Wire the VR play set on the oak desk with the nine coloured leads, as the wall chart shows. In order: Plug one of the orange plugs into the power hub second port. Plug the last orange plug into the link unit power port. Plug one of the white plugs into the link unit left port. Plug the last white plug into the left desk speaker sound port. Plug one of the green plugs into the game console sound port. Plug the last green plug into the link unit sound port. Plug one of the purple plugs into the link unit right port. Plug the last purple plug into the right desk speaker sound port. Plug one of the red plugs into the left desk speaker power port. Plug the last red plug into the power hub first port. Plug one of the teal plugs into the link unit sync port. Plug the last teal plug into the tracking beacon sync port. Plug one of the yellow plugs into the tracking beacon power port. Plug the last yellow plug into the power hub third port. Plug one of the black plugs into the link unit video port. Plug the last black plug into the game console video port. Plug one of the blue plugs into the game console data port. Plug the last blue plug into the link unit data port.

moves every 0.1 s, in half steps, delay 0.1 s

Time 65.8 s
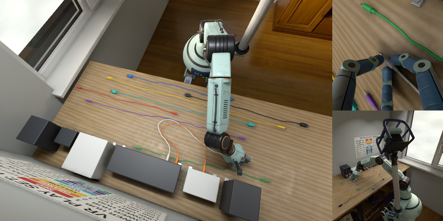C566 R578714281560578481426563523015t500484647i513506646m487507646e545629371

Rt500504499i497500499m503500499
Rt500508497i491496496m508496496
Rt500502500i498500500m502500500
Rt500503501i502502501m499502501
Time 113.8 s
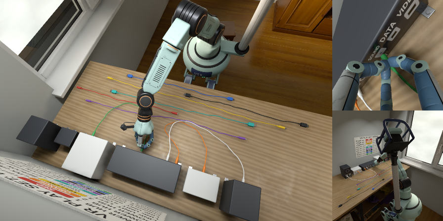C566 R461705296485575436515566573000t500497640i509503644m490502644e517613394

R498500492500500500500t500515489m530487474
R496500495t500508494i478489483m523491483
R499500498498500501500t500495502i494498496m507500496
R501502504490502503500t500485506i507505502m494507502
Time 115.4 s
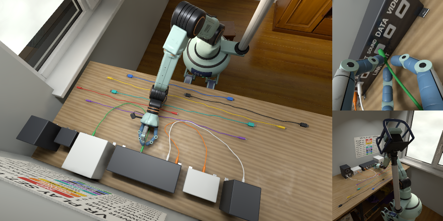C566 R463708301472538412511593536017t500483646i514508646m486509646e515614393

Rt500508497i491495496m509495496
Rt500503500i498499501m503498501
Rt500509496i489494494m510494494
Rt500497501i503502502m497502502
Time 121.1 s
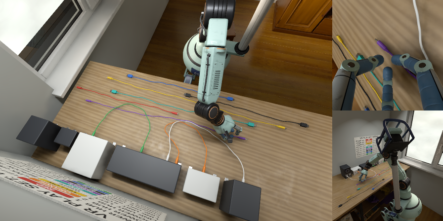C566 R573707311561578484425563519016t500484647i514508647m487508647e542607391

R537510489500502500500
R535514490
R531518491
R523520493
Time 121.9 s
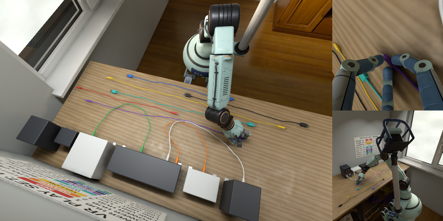C566 R582714308561578484425563520015t500484647i514507646m487507646e545610386

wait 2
R500504500
Rt500501500i500501500m501501500
Rt500505498i495498498m506498497
Rt500510496i488494494m512494494
Rt500514493i482491490m518491490
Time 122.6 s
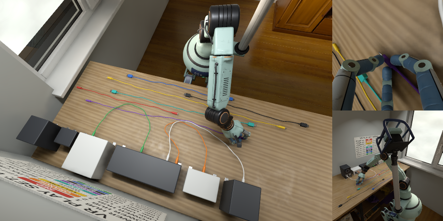C566 R582714308561578484425563520010t500487645i512506645m489506645e545611386

Rt500512493i482491488m519490488
Rt500515490i473488479m527487479
Rt500518487i470486474m530486474
R500496500
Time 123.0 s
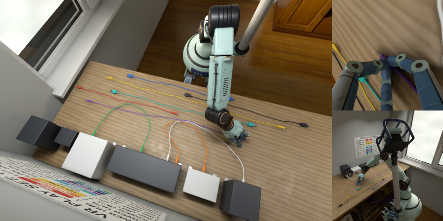C566 R582714308561578484425563520000t500495642i509502644m491502644e545611386

R500492500
R500492500
R500492500
R500488500
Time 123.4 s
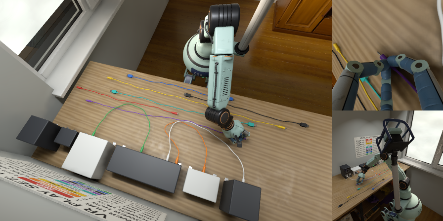C566 R582713308561578484425563520000t500496641i509502644m491502644e545610387

R500484500
R500480500
R500478500
R500478500
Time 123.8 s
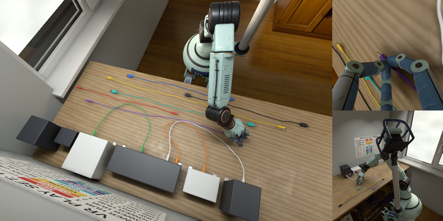C566 R582709308561578484425563520000t500496641i509502644m491502644e545608389

R500478500
R500486500
hold
hold
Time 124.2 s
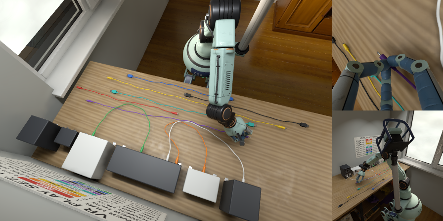C566 R582705309561578484425563520000t500496641i509502644m491502644e545607390

R496476499500502500500
R487450499500508500500
R470432503500520500500
R452428506502532499500
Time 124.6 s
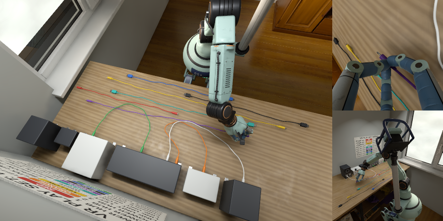C566 R580699308560578481426563523000t500496641i509501644m491502644e545603395

R427430506502540499500
R408442506500544500500
R398456507500546500500
R391468506501546502500
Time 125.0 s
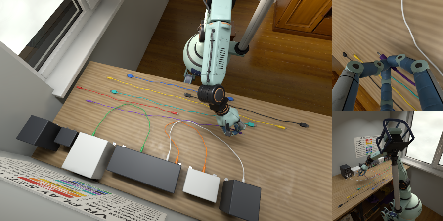C566 R563685309552577464437563545000t500496641i509502644m491502644e542595409

R391478506501544502500
R389484505501544502500
R385492506502546501500
R389498505502546501500
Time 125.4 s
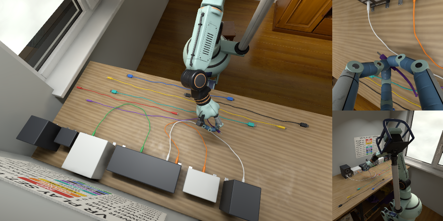C566 R538680310537578449455563563000t500496641i509502644m491502644e541592416

R389506505501546502500
R389512505501546502500
R387518505501548502500
R388526503501548502500
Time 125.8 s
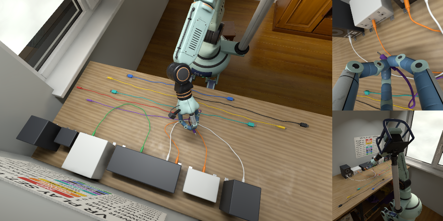C566 R513681311518578440480563575000t500496641i509502644m491502644e538592416

R392534500501546502500
R393542496501546502500
R402554486502546501500
R412562477502546501500
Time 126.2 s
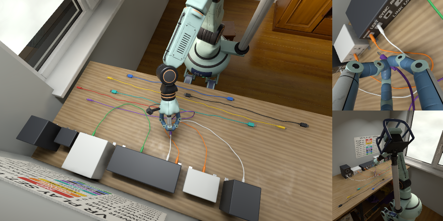C566 R490688311497578437506563578000t500496641i509502644m491502644e533596410

R430562468501538502500
R450562462501528502500
R468552461501514502500
R482540466
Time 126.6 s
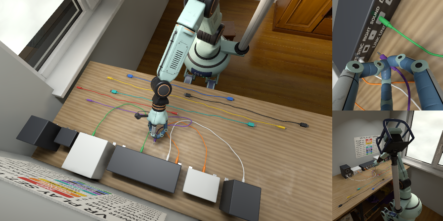C566 R475701304482579441525562575000t500496641i509502644m491502644e526604400

R494522481499502502500
R500508494
hold
hold
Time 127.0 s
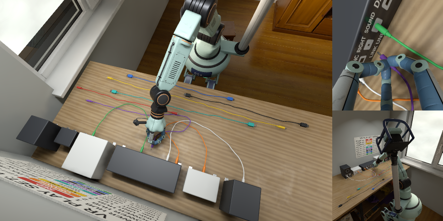C566 R474705301480578441526562574000t500496641i509502644m491502644e525606397

hold
hold
R497500484498498501500
R494502471497496503500
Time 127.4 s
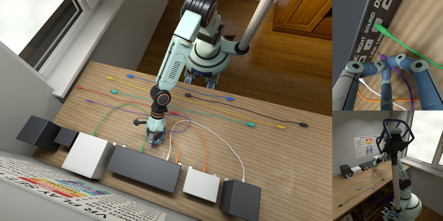C566 R474705301480578441525563574000t500496641i509502644m491502644e525607397

R492504471
R494500481
R496498487
R497500488
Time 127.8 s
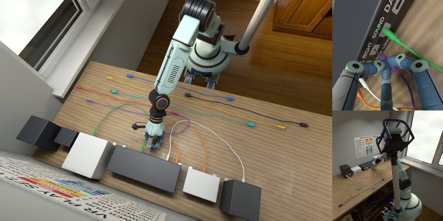C566 R472705295480577439523564573000t500496641i509502644m491502644e523609394

R497500488
R497500490
hold
hold
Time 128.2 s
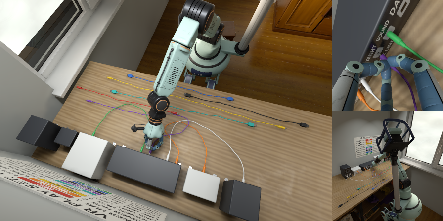C566 R472705293480577439523564573000t500496640i509502644m491502644e523610393

hold
R500500494
R500500492
R497500490
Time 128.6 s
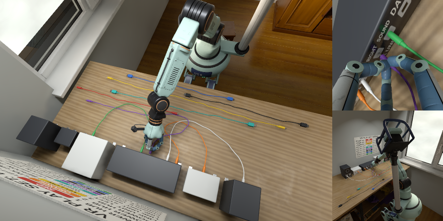C566 R472705293480577439523564573000t500497640i509502644m491502644e523610393

R497500488
R497502490
Rt500514490i471486475
R499500496t500508495i478490483m522489483
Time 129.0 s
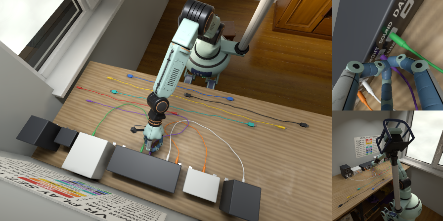C566 R471705292480577439523564573000t500497640i509502644m491503644e523611392

R501500498498498501500t500494502i494499496m506499496
R502502501492498502500t500485506i506506502m494506502
R504502507487498504500t500485506i508508503m492508503
R505502509485500504500i508509503m491508503
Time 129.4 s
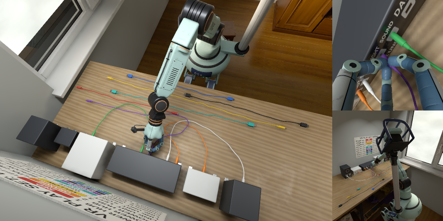C566 R472705292480574435522568570014t500484645i514506645m487507645e523610393

R503502510485500504500i506507503
R502504508485500504500t500499500i502501501m498501501
R500504506485500504500i500499500
R500502506485500504500i498498499m501499500
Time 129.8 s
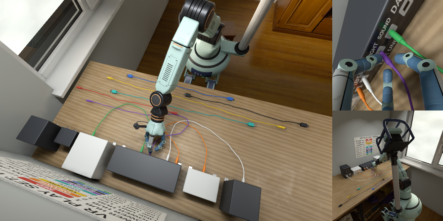C566 R473706294478565428520576562025t500481647i518511647m482511647e523609394

R502504508479500506500
R503508512470500511500
R501510516464500512500t500502499i497498499m504498498
R501510516466500512500t500506498i493495497m509495496
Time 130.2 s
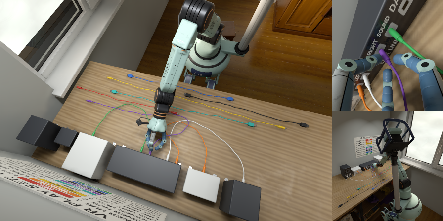C566 R473707296475548416514587546022t500481646i516510646m483510646e522610394

R501508510476500509500t500504500i496498500m504498500
R501504504t500503501i498499501
R500500500496500501500t500502499i497498499m502498499
Rt500512494i484491491m516491491
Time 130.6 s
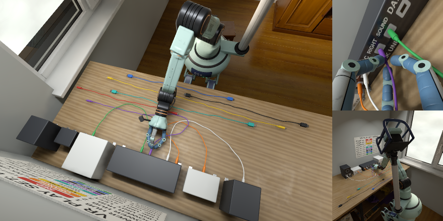C566 R473708298473538412511593536012t500486646i512507646m488507646e520612392

Rt500504501i497498501m503498501
Rt500497503
Rt500501500i497499499m503499499
Rt500504498i493496497m506496497
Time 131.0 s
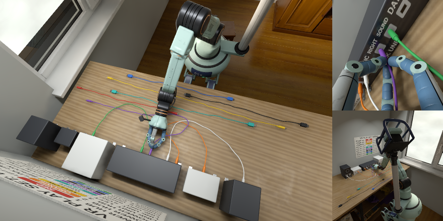C566 R473708298473538411511593536005t500488646i508505646m491505646e520612392

Rt500506497i492496496m507496496
Rt500504498i494497497m506497497
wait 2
R499498498
R496498495
R495498491
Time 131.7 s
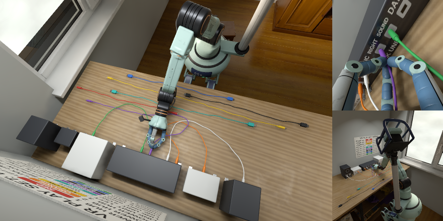C566 R473707297473538411511593536002t500490645i508504645m492504645e520612392

R496498487
R497498484t500503499
R495498483
R494500481t500503499
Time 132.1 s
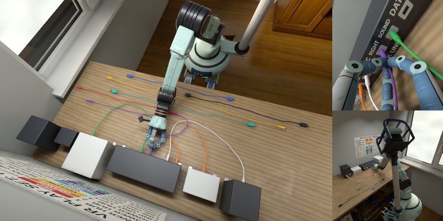C566 R473707296473538412511593536002t500491645i508504645m492505645e520613392

R494500479498500499500t500504499i493496497m507496497
Rt500505498i492495496m508495496
Ri491494495m509494495
Rt500505497i490493494m510493494
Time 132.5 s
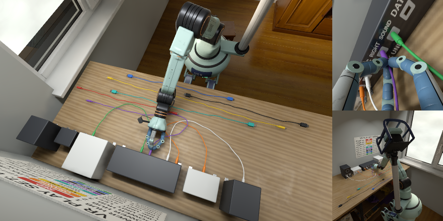C566 R473707295473538411511593536002t500492645i507505645m492506645e520613391

Rt500506497i489492494m511492494
Ri488492494m512492494
R500500492t500502498i493495496m507495496
R501500496t500494501i502500500m498500500
R499500498t500489502i509504501m492504501
R500498500t500489502i510505502m490505502
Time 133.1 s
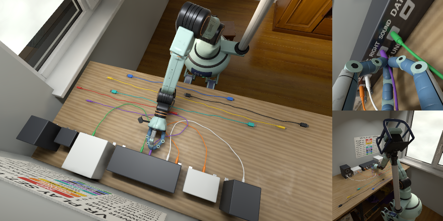C566 R473707295473537411511593535008t500487645i510506645m490506645e520613391

R501496504
R503492510t500498501m496502501
R502482520505504494500i501501500m499500500
R499472534511510487500
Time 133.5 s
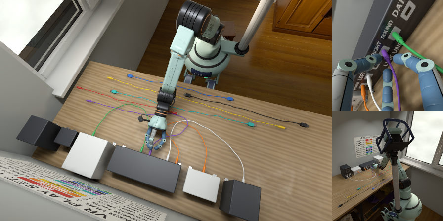C566 R473705297473539412513592536024t500480647i517510647m483510647e521611394

R492468544516518477500
R483470551521528471500t500500499
R474470555524538468500
R467472559526544468500t500504500i497498500m503498500
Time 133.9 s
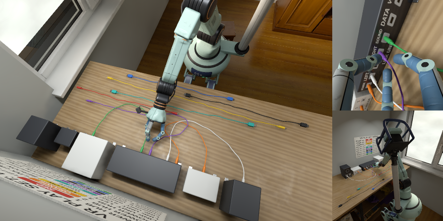C566 R469699309466556425539581543023t500480647i517510647m483510647e527601404

R463476559525550472500t500507498i493495497m508496497
R460480557524554476500t500503500i497498500m503499500
R462482555523558479500t500508496i489494495m510494495
R459484553520560484500t500499501i502501501m498501501
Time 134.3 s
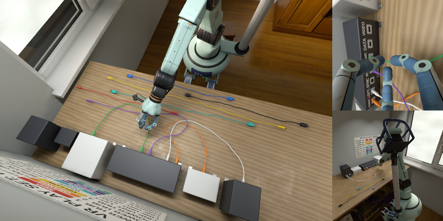C566 R461695322454575452569564534010t500487645i511506645m489506645e531597409

R457486552518560489500i503502501
R458490550519562493500t500496502
R459494545518562499500
R460494543516562504500t500499500
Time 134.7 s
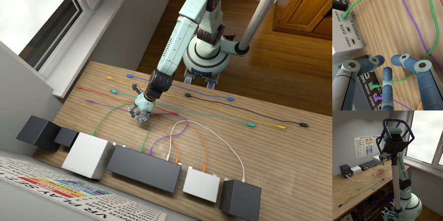C566 R452692334444581484582557507015t500485646i514508646m486508646e530599406

R464498540514556506500
R468500534513548509500
R470504532509536508500
R472506527506522505500
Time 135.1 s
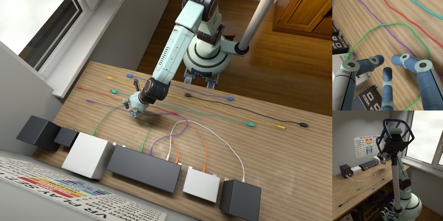C566 R444692343439579511577562483016t500484646i514508646m486508646e526604400

R483504520505512503500
hold
hold
hold
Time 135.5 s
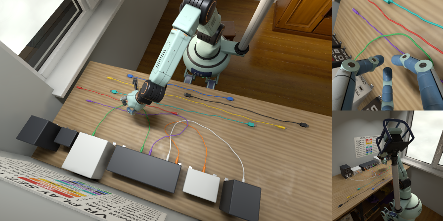C566 R442692345439578516575563481016t500484646i514508646m486508646e525605399

hold
B500497500
B500493500
R498502501 B500487500
B500482500
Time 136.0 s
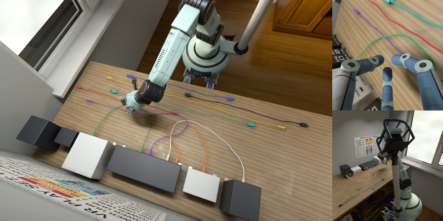C566 R440692346439578516575563481016t500484646i514508646m486508646e522605400

B500477500
B500474500
B499470500
B499467500
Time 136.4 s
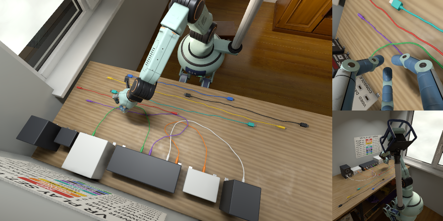C566 R429692349439578516575563481016t500484646i514508646m486508646e511605403

B500465500
B500464500
B500463500
B499463500
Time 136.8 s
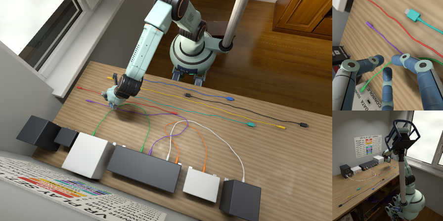C566 R414692354439578516575563481016t500484646i514508646m486508646e496605408

B499464500
B500466501
B500468501
B500471500
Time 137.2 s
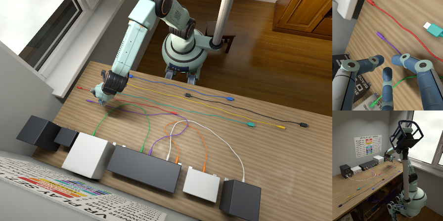C566 R400692359439578516575563481016t500484646i514508646m486508646e482605413

B500475500
B500479500
B499484500
B499489500
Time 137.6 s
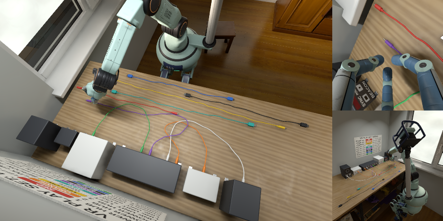C566 R391693362439578516575563481016t500484646i514508646m486508646e473605416

B500495500
hold
hold
hold
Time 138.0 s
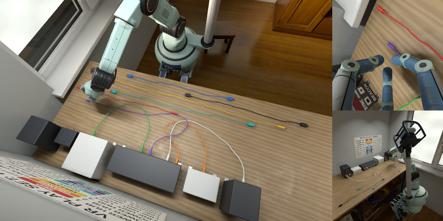C566 R390692362439578516575563481016t500484646i514508646m486508646e472605416

hold
hold
R500528500
R502556499
R501566498
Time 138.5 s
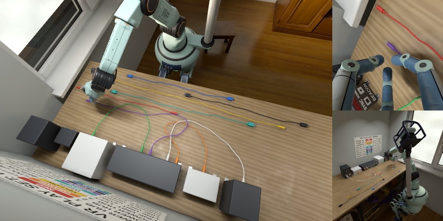C566 R390697362439578516575563481016t500484646i514508646m486508646e471607414

R501560498
R500536500
hold
R501500502
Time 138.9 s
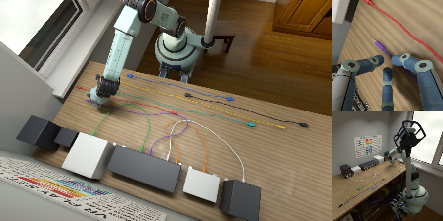C566 R390707362439578516575563481016t500484646i514508646m486508646e469610411

hold
R498500501
R486500502
R474502503
